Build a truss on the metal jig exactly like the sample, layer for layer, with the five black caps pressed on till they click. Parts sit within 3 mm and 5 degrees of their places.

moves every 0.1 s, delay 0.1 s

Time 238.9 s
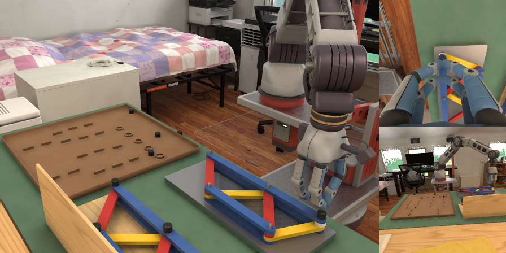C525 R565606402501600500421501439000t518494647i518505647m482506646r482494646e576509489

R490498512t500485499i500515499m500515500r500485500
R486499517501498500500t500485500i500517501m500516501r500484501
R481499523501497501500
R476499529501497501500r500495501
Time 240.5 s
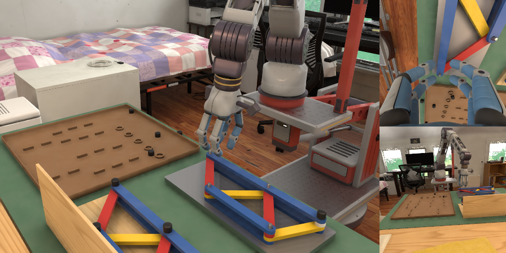C525 R521606456493600506435500424027t518479647i518522647m482522646r482478647e559486519

R466500542502496502500
R466500541502496502500
R466500541502496502500
R466500541502495502500
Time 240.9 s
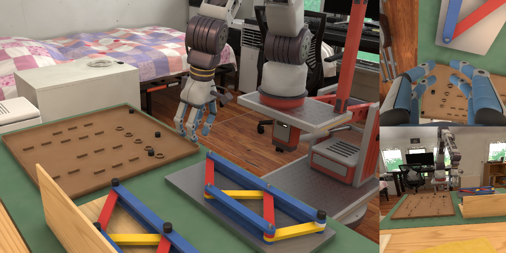C525 R507606474490599508439500420027t518479647i518522647m482522646r482478647e554483528

R466501541502495503500
R466503541502496503500
R467504540501496502500
R468506538501496502500
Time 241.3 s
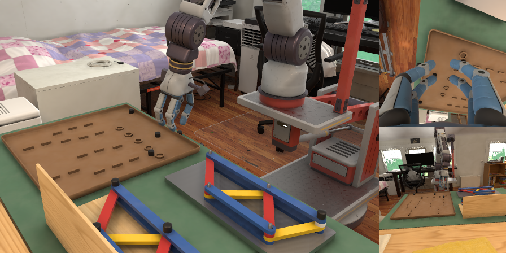C525 R492606492486599509445500417027t518479647i518522647m482522646r482478647e550481535

R472508534501496502500
R478511527501497502500
R485514518501498502500
R492517511
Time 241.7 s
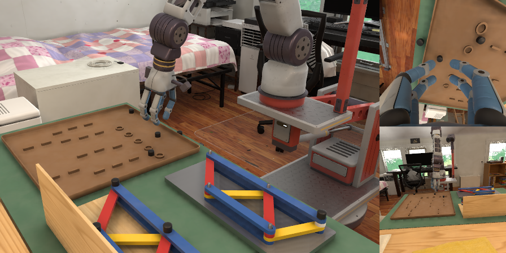C525 R481610506484598509449500414027t518479647i518522647m482522646r482478647e544482541

R497514505501499501500
R499509502
R500505499
hold
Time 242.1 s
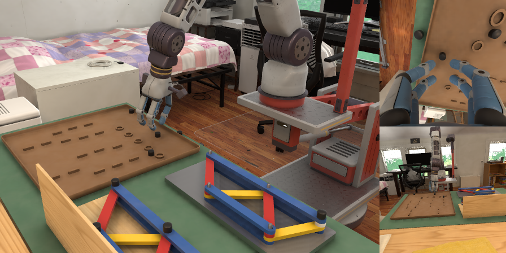C525 R478616509482598510451500413027t518479647i518522647m482522646r482478647e540484539

R500500500
hold
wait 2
R500504500
R500508501
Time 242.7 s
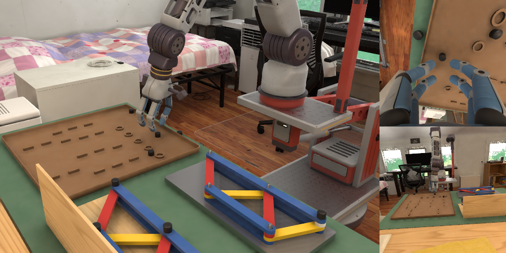C525 R478616509482598510451500413027t518479647i518522647m482522646r482478647e540484539

R500512501
R500512500
R500511500
R500507500
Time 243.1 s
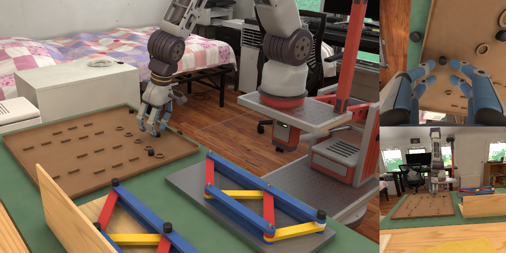C525 R478621509482598510451500413027t518479647i518522647m482522646r482478647e538486538

hold
R500501500
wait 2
Rt500502500i500498500m500499500r500502500
Rt500505500i500495500m500495500r500506500
Ri500495500
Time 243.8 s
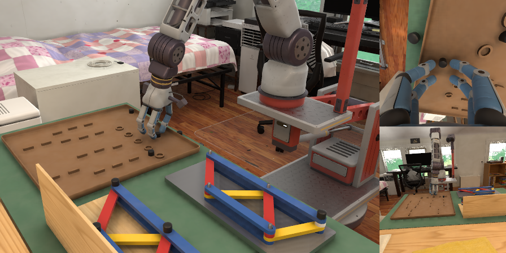C525 R478622509482598510451500413026t518479647i518522647m482521646r482479647e537487537

Rt500505500i500495500m500495500r500506500
Rt500505500i500495500m500495500r500506500
Rt500505500i500495500m500495500r500506500
Rt500499500i500499500m500495500r500506500
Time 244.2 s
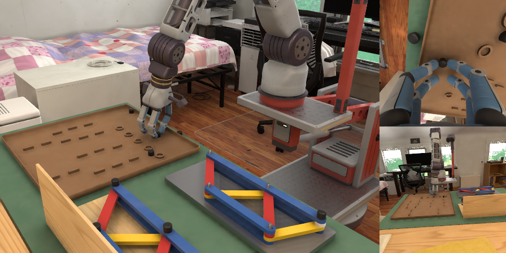C525 R478622509482598510451500413015t518485647i518516647m482516647r482486647e537487537

Rt500499499m500495500r500506499
Rm500495500r500506499
Rm500495500r500505500
Rm500495500
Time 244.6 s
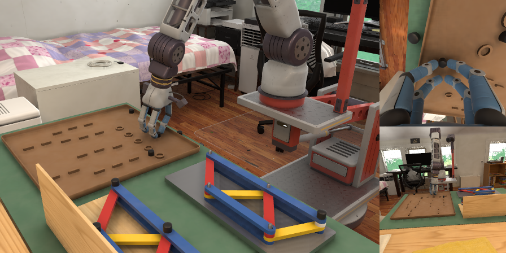C525 R478622509482598510451500413015t518484646i518516647m482510647r482493646e537487537

Ri500497499m500498499r500501499
Rt500504499i500491497m500494497r500506497
Rt500506498i500490496m500492495r500508495
Ri500491497m500492496r500508496
